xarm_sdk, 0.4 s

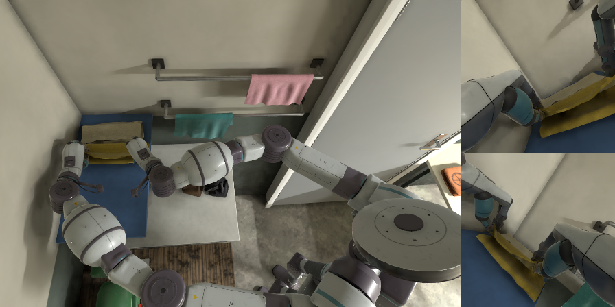R 915 223 1245, 59 -16 -79, 76 -21 61, 0, tips 20 45 154, 33 60 154, 6 62 155. L 1046 361 1243, 50 -35 -80, -65 46 -61, 0, tips 20 -43 154, 27 -63 155, 6 -60 153. Base. Camera 329 433 2227, 27 -41 -87, -75 -66 8
right.set_servo_cartesian([915.4, 222.7, 1245.3, 142.3, -0.5, 74.7])
right.set_gripper_position(0)
right.move_thumb(20.4, 45.4, 154.0)
right.move_index(33.2, 59.9, 154.2)
right.move_middle(5.8, 62.4, 155.1)
left.set_servo_cartesian([1045.7, 360.8, 1243.2, -142.7, 0.1, -125.1])
left.set_gripper_position(0)
left.move_thumb(20.0, -43.3, 153.9)
left.move_index(26.9, -63.1, 154.9)
left.move_middle(5.6, -60.3, 153.2)
base.move(0.0, 0.0, 0.0)

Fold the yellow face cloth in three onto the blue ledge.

right.set_servo_cartesian([904.7, 232.9, 1238.7, 144.5, -0.4, 74.7])
right.move_thumb(25.0, 76.4, 141.4)
right.move_index(28.2, 43.1, 146.5)
right.move_middle(6.3, 52.4, 149.7)
left.set_servo_cartesian([1035.3, 370.9, 1236.7, -144.9, -0.2, -125.1])
left.move_thumb(24.2, -73.9, 141.8)
left.move_index(28.8, -42.7, 146.2)
left.move_middle(6.8, -53.8, 150.2)
base.move(-0.2, 0.0, 0.0)
